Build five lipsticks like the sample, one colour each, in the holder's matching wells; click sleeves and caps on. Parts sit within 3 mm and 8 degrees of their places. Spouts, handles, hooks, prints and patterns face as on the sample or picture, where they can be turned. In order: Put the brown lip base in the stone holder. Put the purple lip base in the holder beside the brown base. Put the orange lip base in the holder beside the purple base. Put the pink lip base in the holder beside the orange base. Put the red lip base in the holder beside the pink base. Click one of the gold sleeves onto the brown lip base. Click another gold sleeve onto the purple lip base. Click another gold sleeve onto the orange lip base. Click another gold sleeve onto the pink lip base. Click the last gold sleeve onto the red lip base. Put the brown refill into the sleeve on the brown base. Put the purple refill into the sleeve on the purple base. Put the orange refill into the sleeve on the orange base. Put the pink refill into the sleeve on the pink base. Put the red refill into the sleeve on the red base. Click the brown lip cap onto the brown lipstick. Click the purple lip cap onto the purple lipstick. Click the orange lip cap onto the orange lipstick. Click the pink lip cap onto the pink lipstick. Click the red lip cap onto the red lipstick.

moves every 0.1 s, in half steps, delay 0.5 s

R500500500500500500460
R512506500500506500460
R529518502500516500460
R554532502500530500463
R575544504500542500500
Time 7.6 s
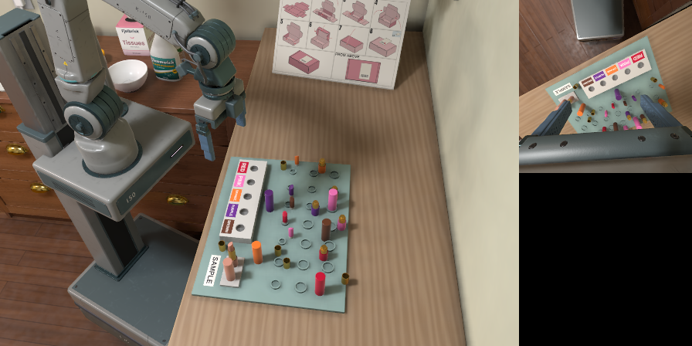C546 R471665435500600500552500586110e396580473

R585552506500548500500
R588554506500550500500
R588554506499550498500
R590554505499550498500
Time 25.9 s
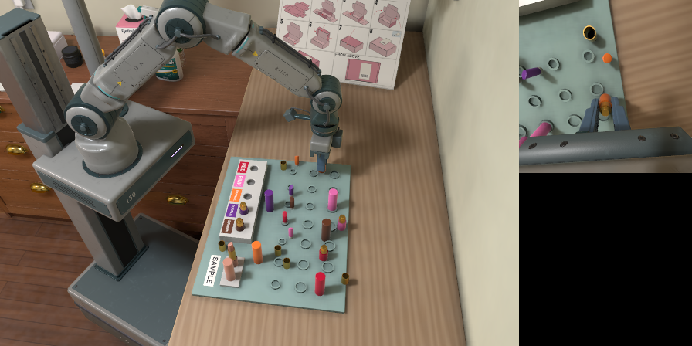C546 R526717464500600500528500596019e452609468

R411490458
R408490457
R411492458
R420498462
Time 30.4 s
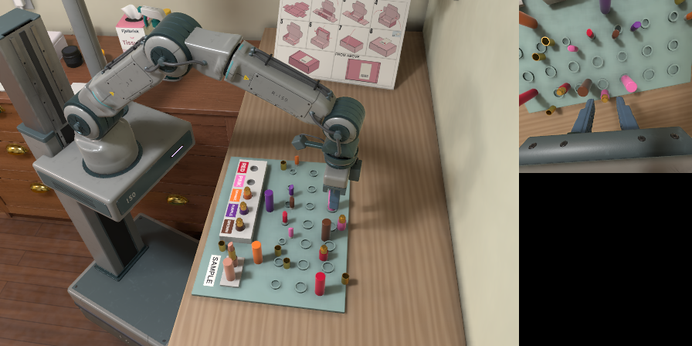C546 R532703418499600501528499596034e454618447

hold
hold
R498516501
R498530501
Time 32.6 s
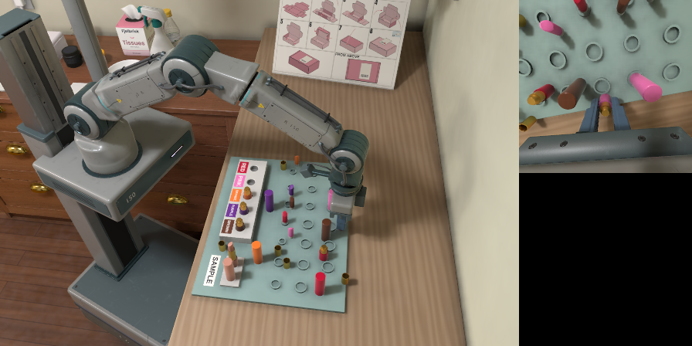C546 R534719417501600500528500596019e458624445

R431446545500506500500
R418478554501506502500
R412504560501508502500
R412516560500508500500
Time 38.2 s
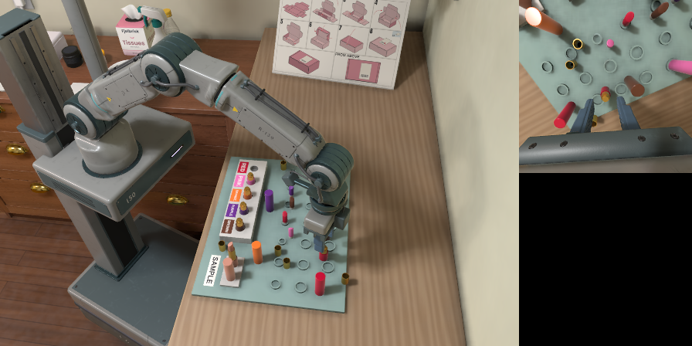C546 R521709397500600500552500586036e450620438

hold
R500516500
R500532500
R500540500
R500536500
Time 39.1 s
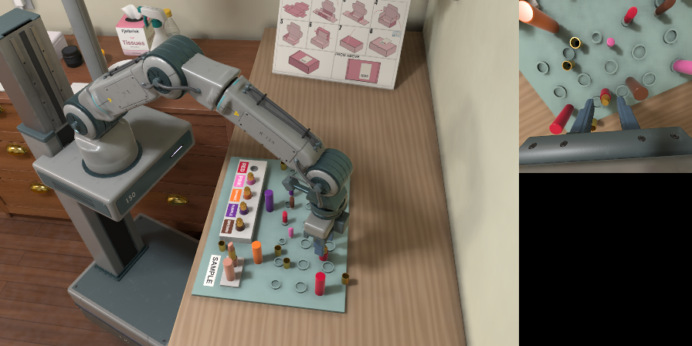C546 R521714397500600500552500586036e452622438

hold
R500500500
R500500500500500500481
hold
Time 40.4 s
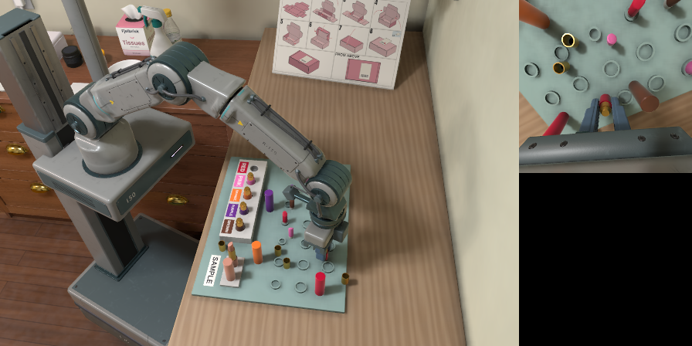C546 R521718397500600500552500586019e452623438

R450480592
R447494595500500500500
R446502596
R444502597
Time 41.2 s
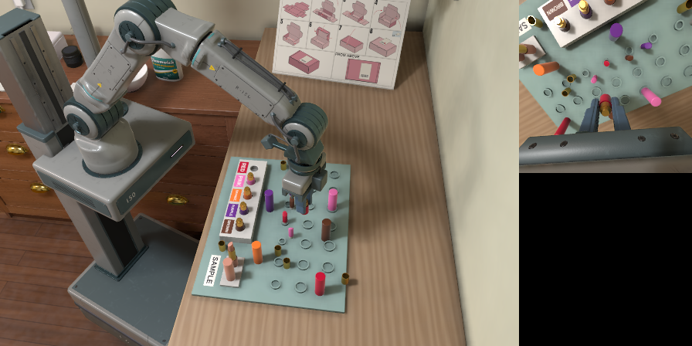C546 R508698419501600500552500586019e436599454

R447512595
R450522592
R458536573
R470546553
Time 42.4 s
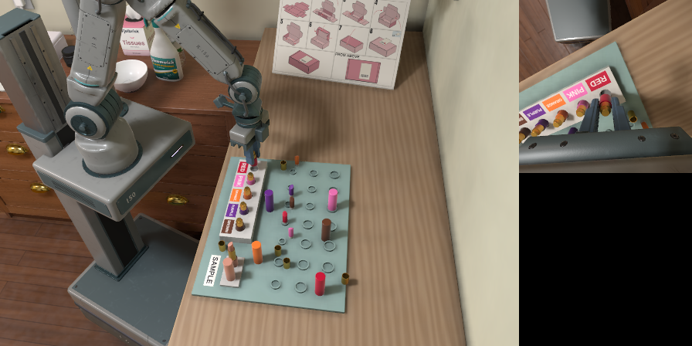C546 R481711465501600500552500586019e422588472

R499524498
R500522500
R500518500
R500514500
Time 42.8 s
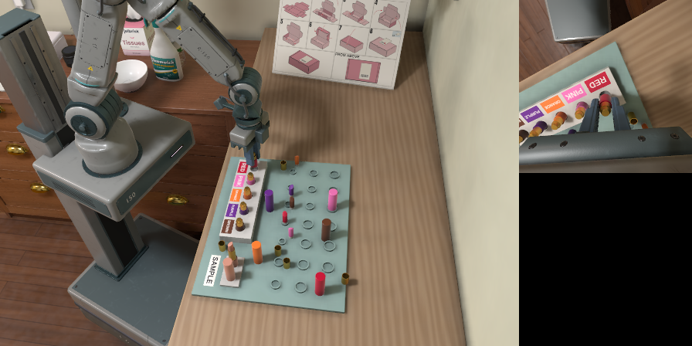C546 R482712465501600500552500586019e423588472

hold
hold
R500500500500500500513
hold
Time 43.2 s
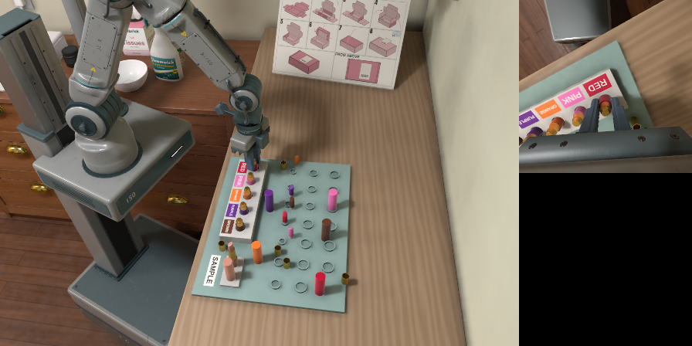C546 R482717465501600500552500585019e426590471

hold
hold
R500496500
R500478500
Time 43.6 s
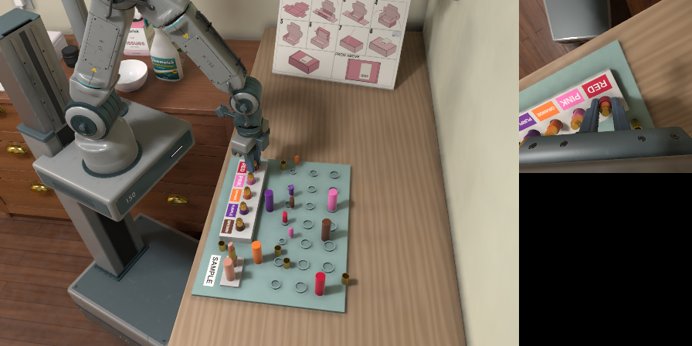C546 R482717465501600500552500585031e427590471

R499456498
R500428496
R503414485
R511436453
R520472420
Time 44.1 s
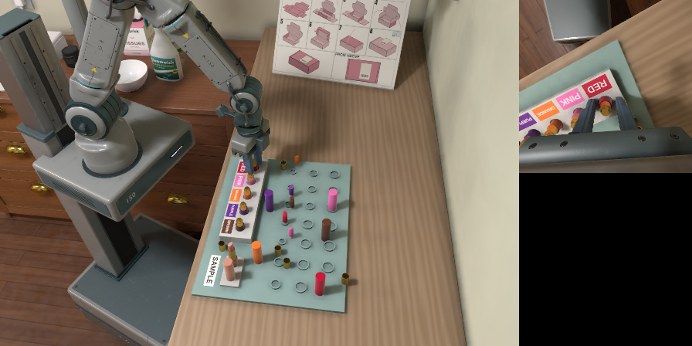C546 R482716465501600500552500586032e426589471

R526500401501500502500
R525510400
R523514401
R525514400
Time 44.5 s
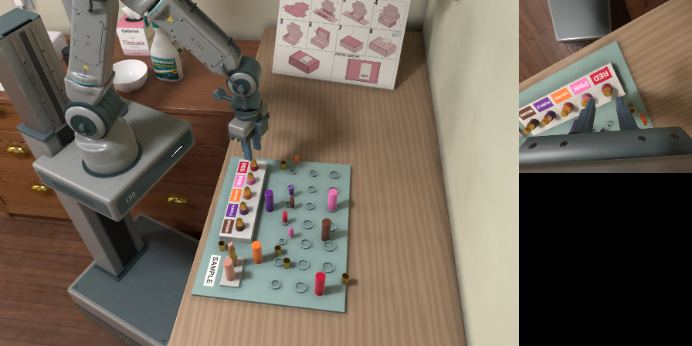C546 R482701461501600500552500585032e416585472

R525514400
R525514400
R525514400
R523516401
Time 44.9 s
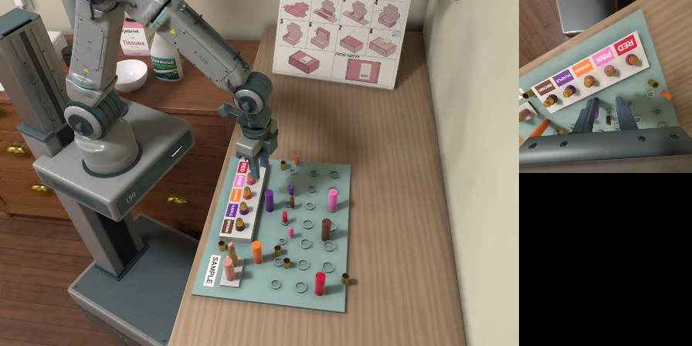C546 R488702439500600500552500586032e423589464

R523518401
R522522403
R520528416
R516532434
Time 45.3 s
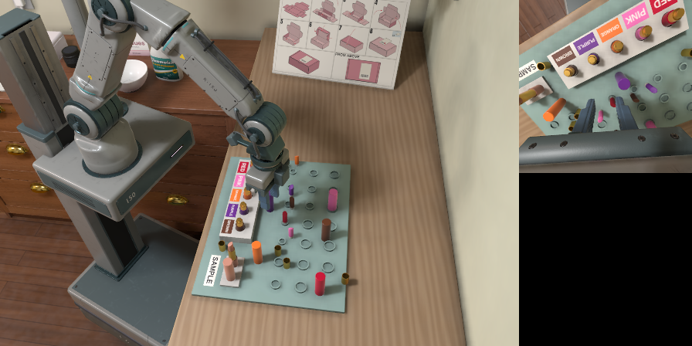C546 R494705418500600500552500585032e431596453

R511532457500500500500
R505528479
R502516495
hold
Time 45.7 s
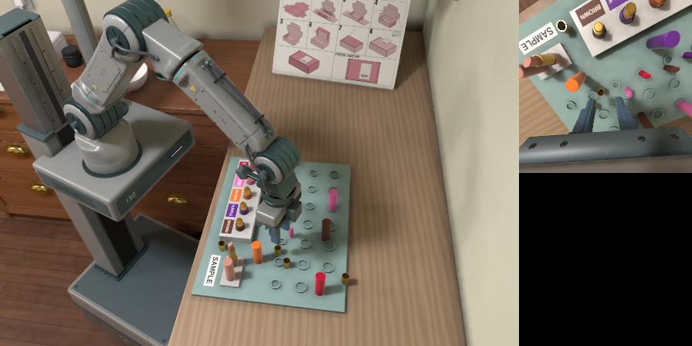C546 R499709398500600500552500586032e437605442

hold
hold
R500510500
R502520499
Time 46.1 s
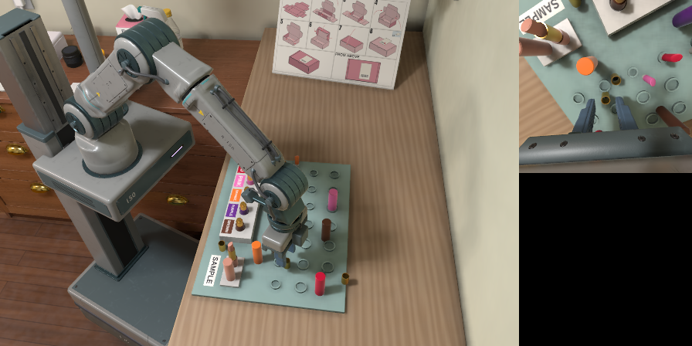C546 R500715392500600501552500586032e441610437

R502528499498500501500
R500526500
R500518500
R499512498
hold
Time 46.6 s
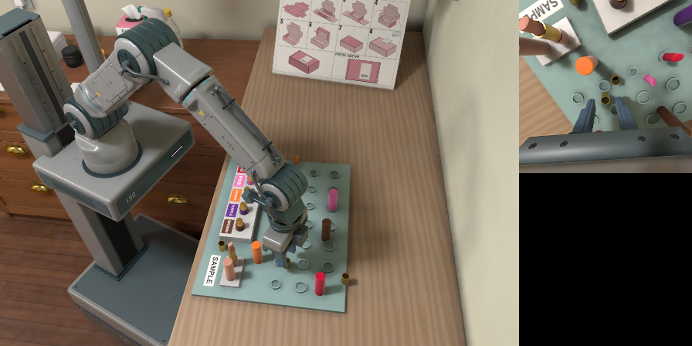C546 R500716392500600500552500586032e441611437

hold
hold
R500500500500500500468
hold
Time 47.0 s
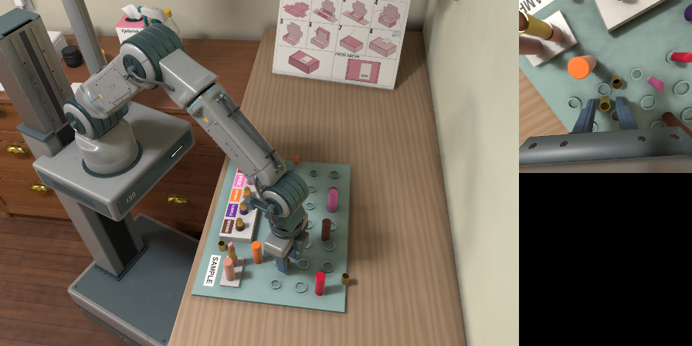C546 R501721392500600499552501586032e443613436

hold
hold
R498490501
R498472501
R494452506500494500500
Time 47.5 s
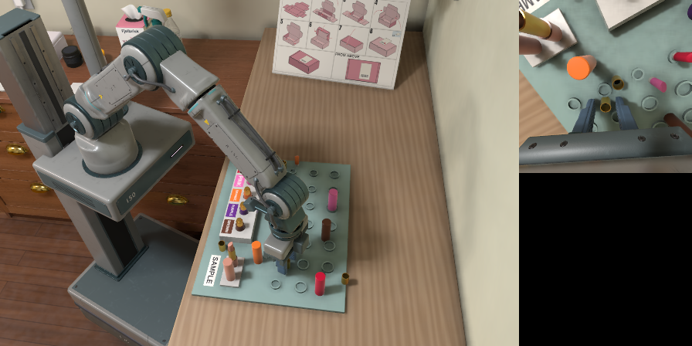C546 R500722392500600499552501586017e443613436

R488434511500480500500
R477430524502462499500
R461440537502446499500
R451458548500436500500
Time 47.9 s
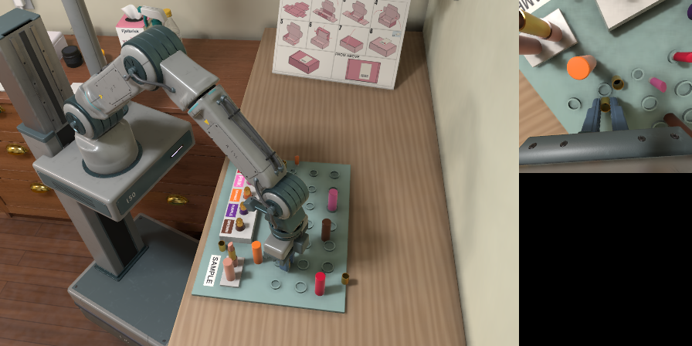C546 R500720392500600499552501586014e442612436

R443476554500434500500
R441488558502432499500
R439496559503432501500
R443504554501438502500
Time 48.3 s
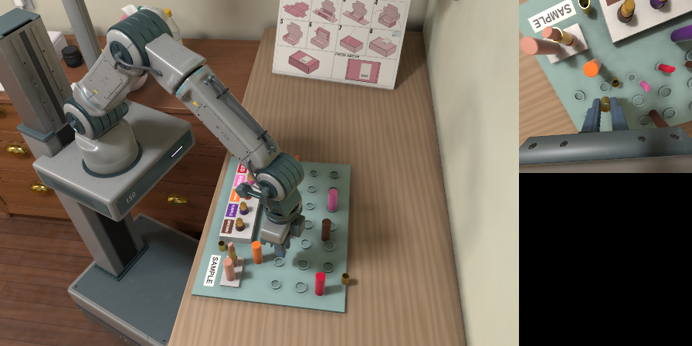C546 R497707395500600500534500594014e433602440

R451510548500446500500
R463514536500456500500
R478516521500468500500
R490514510503482501500
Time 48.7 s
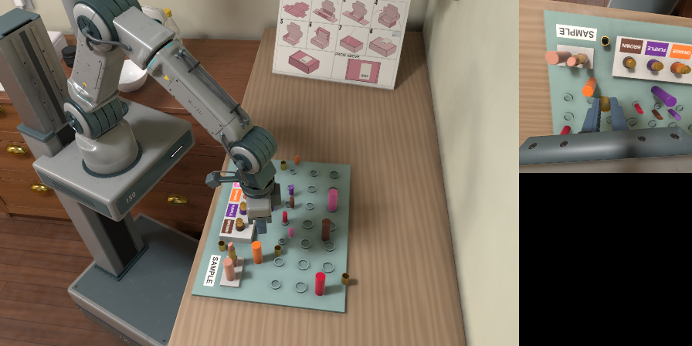C546 R484702407501600500485500599014e421593446

R496508502
R500502500500500500500
hold
R500500500
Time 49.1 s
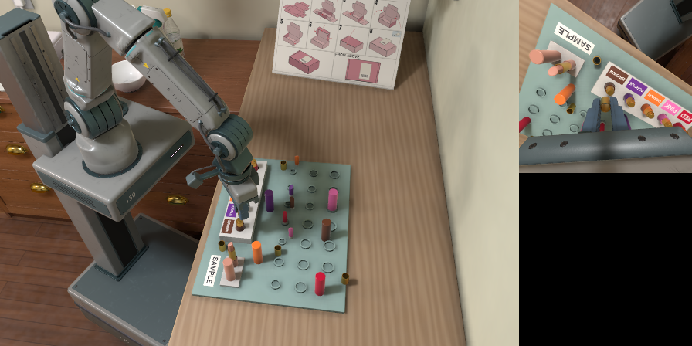C546 R475705416501600500449500586014e415590449

R499504498
R499510498498500501500
R500516500
R500520500
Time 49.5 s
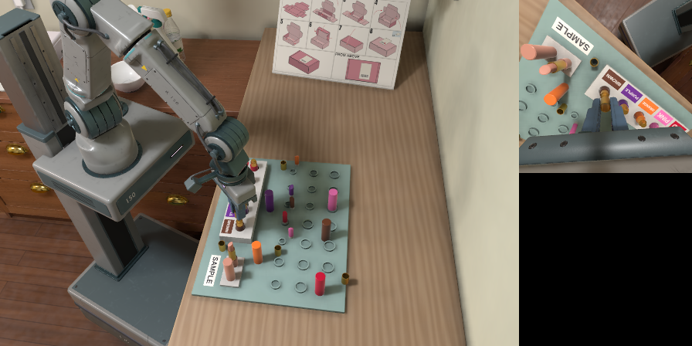C546 R474706417501600501445500584014e415590448

R499522498
R500524500
R500524500
R500532500
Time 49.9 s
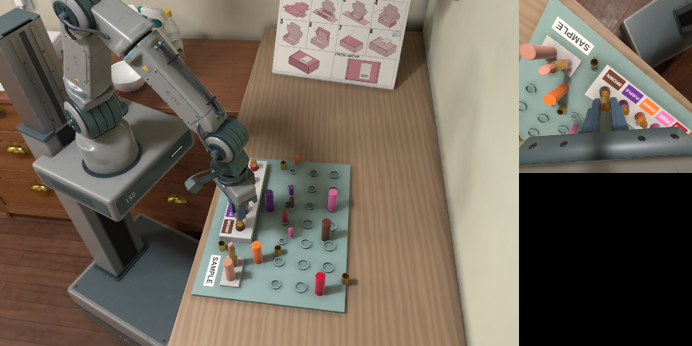C546 R474707417500600500445500584014e416590448

R500532500
hold
hold
R500522500
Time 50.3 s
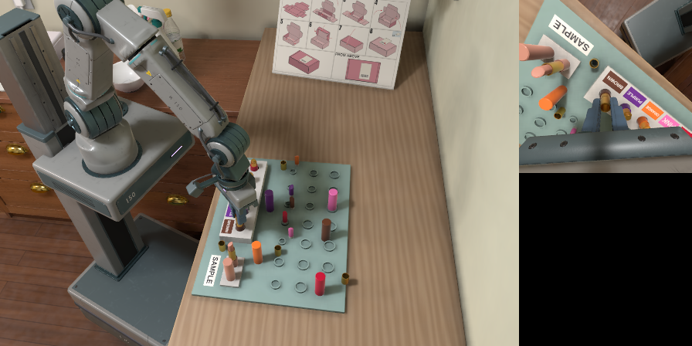C546 R474710417501600499445501584014e418591447

R498512501
R498506501
R501500502
R501498502
hold
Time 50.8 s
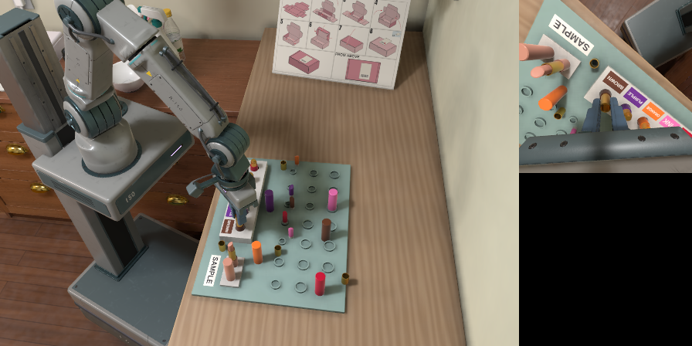C546 R474710416501600499445501584014e418591446

hold
hold
R500500500500500500510
R500500500500500500508
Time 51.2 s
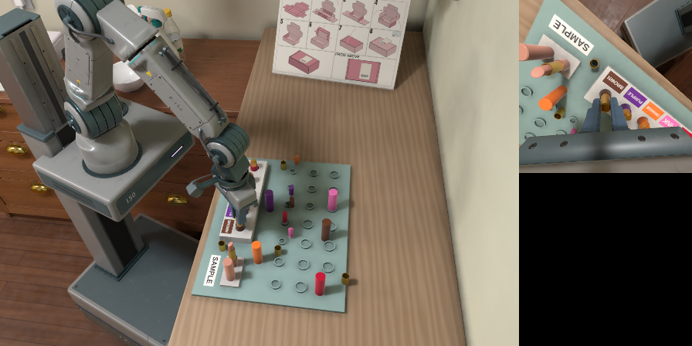C546 R474710416500600500445500584014e417591447

R500496500
R500478500
R497458499500498500500
R490438490500484500500
R479438479500468500500
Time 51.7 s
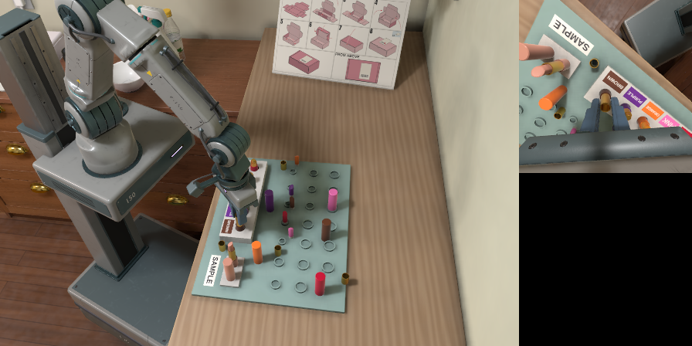C546 R474710417500600500445500584024e417591447

R469490469502448499500
R463548461502434499500
R465574462501434502500
R469566469500444500500
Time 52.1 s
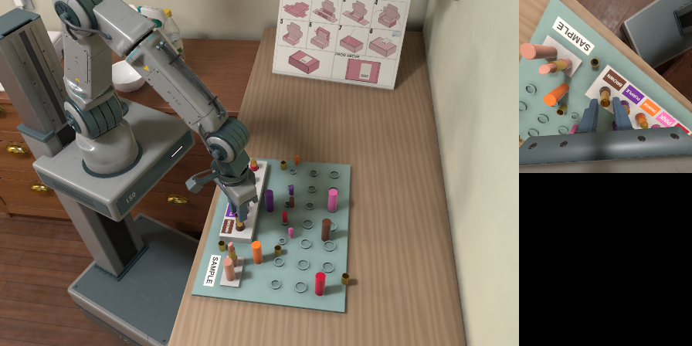C546 R474704416500600500443500582022e413589450

R479548482500458500500
R487534489500472500500
R496518493500486500500
hold
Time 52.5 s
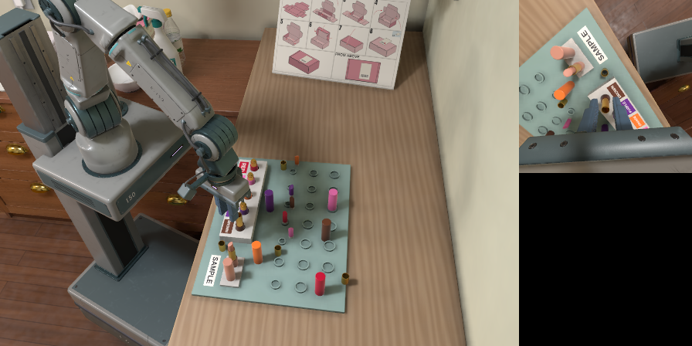C546 R467705409500600500416500554022e411590444

R500500500
hold
hold
R500510500
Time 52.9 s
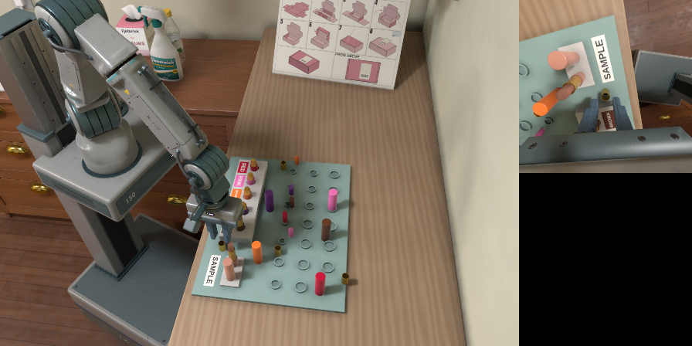C546 R463715405500600501404500529022e411593438

R500520500
R500528500
R500526500
R500520500
R498512501
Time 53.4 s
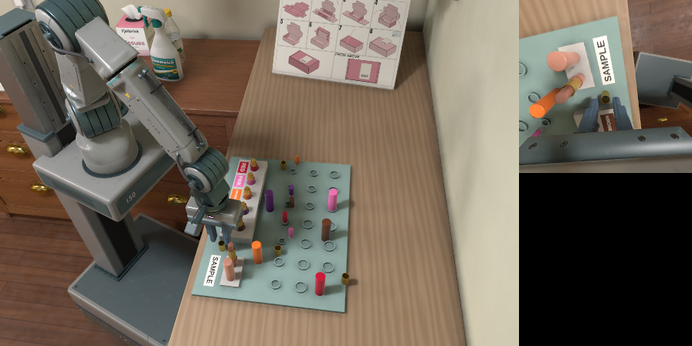C546 R463715405500600501404500528022e412593437

hold
hold
hold
R502500499497500499478
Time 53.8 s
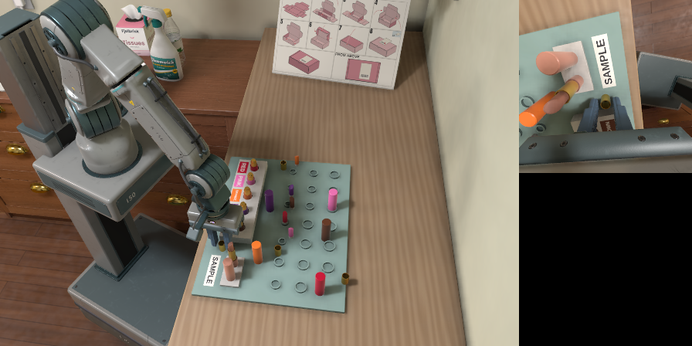C546 R463720405500600501404500528022e414596435

hold
R501500502500500500500
hold
R500490500
R500470500
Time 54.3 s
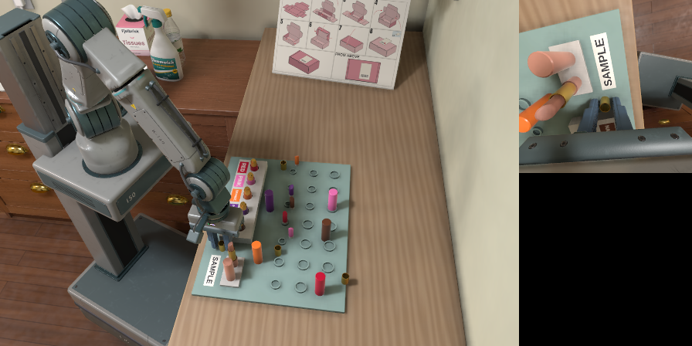C546 R463721405500600500404500528022e414596435

R502444504500506500500
R503422510500520500500
R513414523500538500500
R523422542500554500500
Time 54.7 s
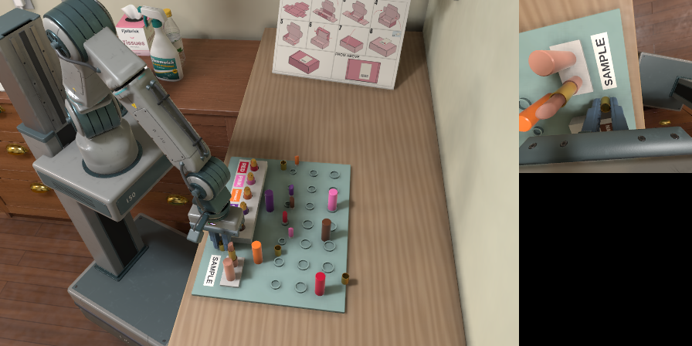C546 R463721405500600500404500528014e414595435

R536448560500564500500
R543478574500566500500
R541504574500562500500
R535524563500556500500
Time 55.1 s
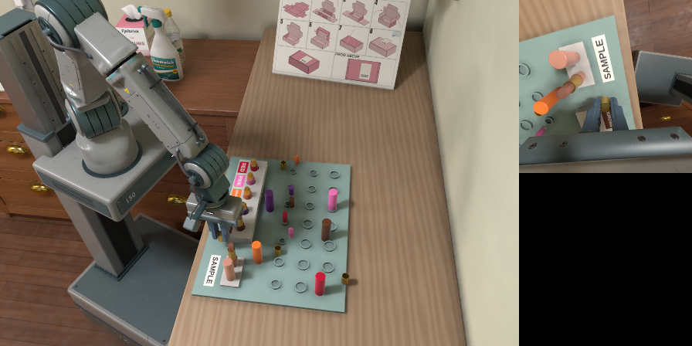C546 R464708407501600500407501538014e409589444

R524532544500544500500
R513532523500530500500
R505522509500518500500
R501510502
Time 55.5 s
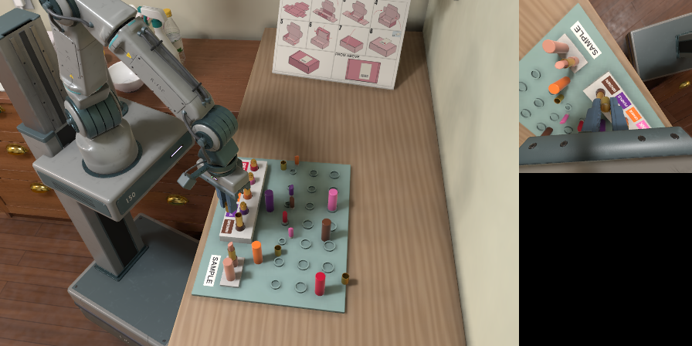C546 R472699420500600499434501575014e411586454

R500502500500502500500
hold
hold
R500506500
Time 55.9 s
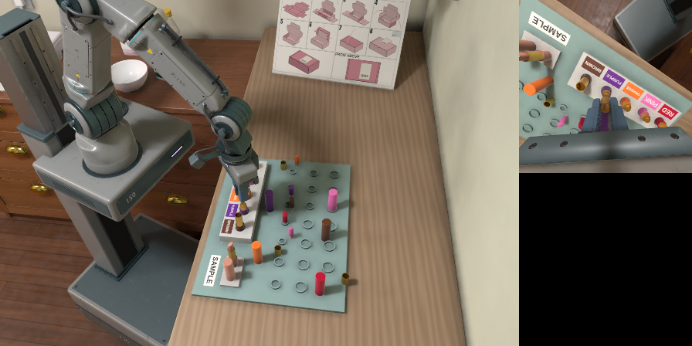C546 R476705429500600499458501591014e416588454

R499512498502500499500
R499518498
R499522498
R500526500
R500526500
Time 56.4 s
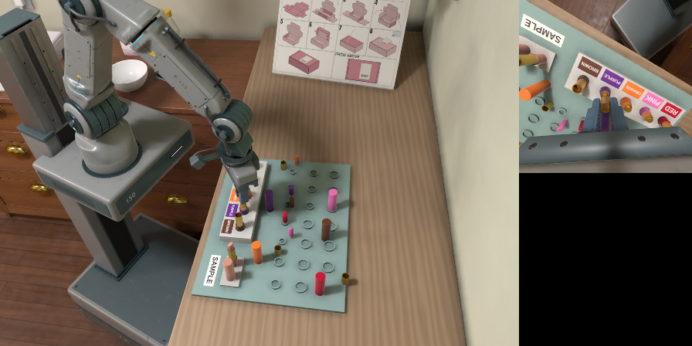C546 R476706429500600499460501592014e416588454

R500532500
R500538500
R500540500
R498534501
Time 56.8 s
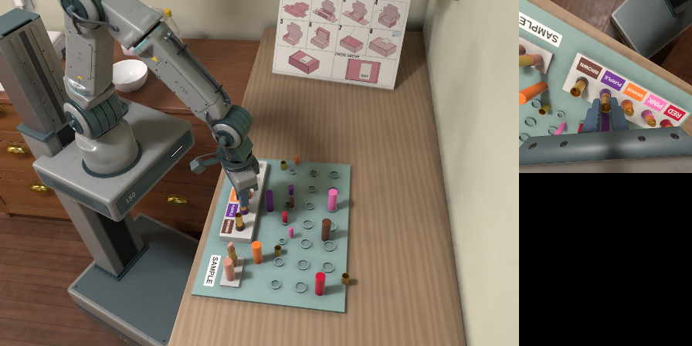C546 R476710428500600500460500592014e418589452

R498520501
R498508501
R498500501
R498492501
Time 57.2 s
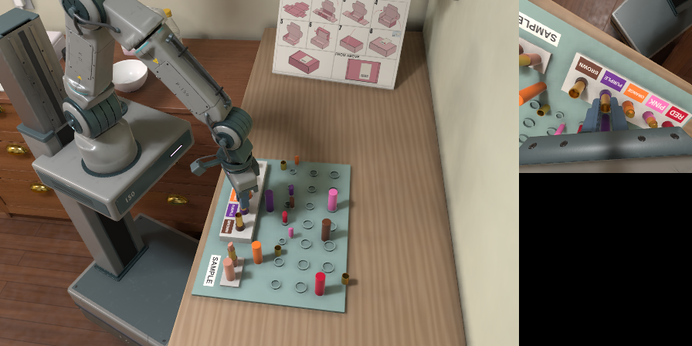C546 R476711428501600499460501592015e419590452

hold
R500494500
hold
hold
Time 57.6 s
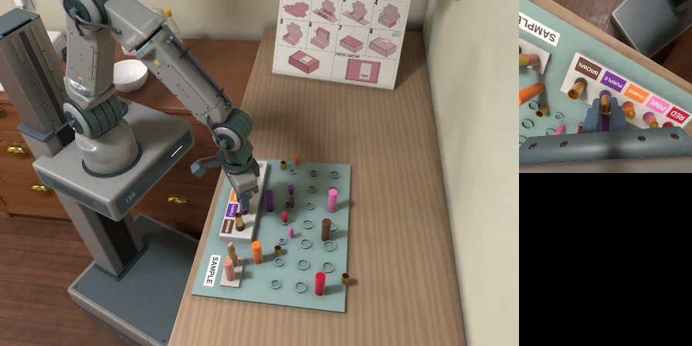C546 R476711428501600500460501592014e418590452

hold
R500500500500500500518
hold
hold
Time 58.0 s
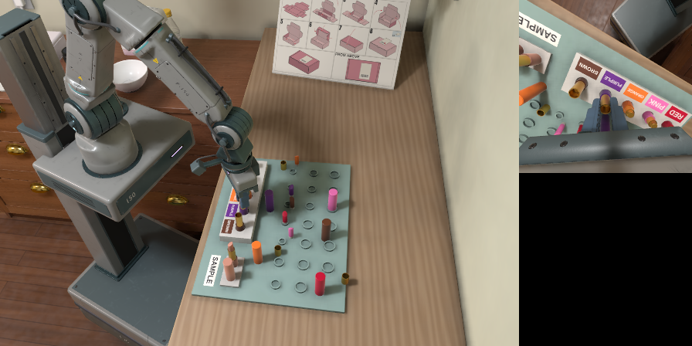C546 R476710428500600500460501592014e418589452

hold
R500498500
R500482500
R501460497
R504436491
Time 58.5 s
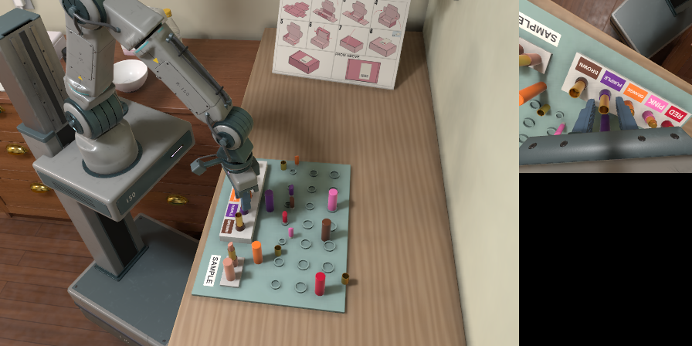C546 R476710429500600500460501592032e418589452

R511424483
R526448460
R541484441
R547522433
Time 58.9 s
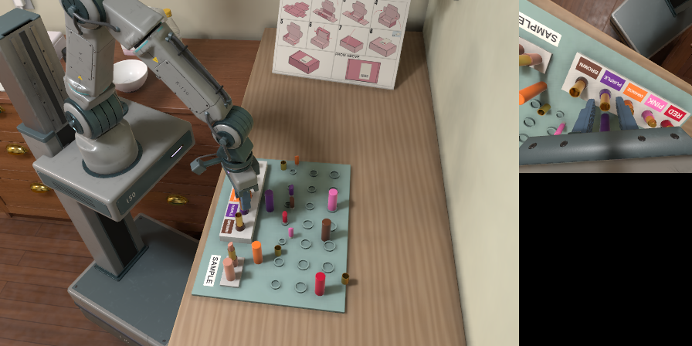C546 R476707428500600500460500592032e416588454

R544546435
R540558439
R539560442
R536554448
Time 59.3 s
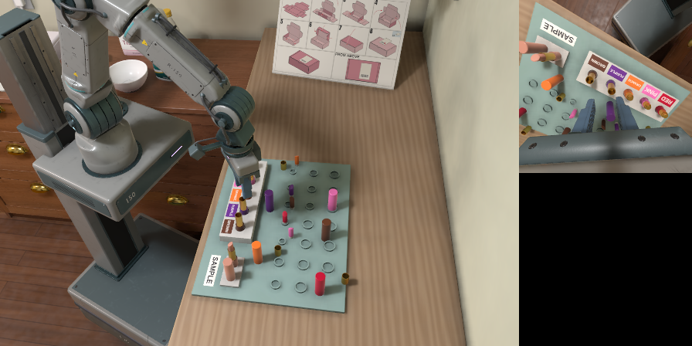C546 R480695423501600499460501592032e415588453

R529548457
R520536471
R514526483
R505512493
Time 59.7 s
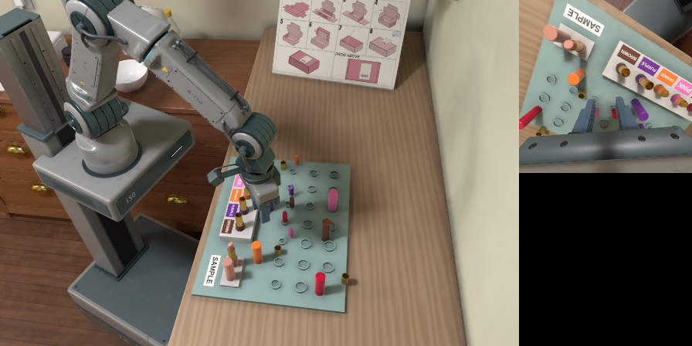C546 R489705409500600500460500592032e426598441

hold
hold
hold
R501510502
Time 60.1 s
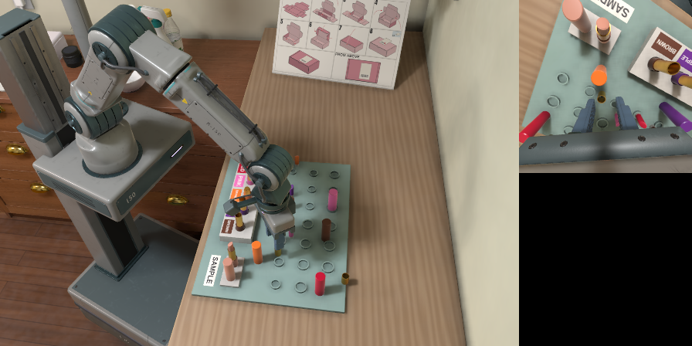C546 R495714401500600500460500592032e432605435

R501522502
R503528501
R503526501
R500518500
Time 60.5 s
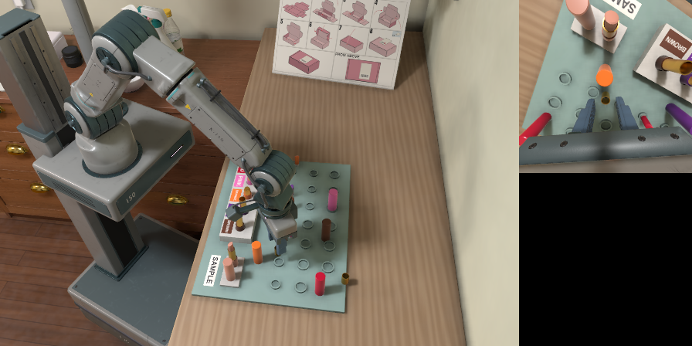C546 R495715400500600500460501592032e432605435

R498512501502500499500
hold
R500502500
hold
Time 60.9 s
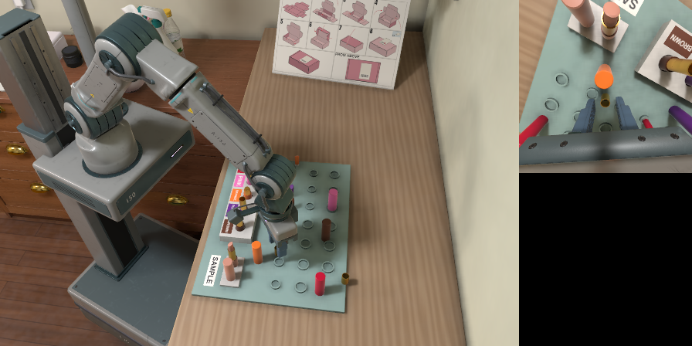C546 R496719401500600500460500592032e434607434

hold
R500500500500500500468
hold
hold
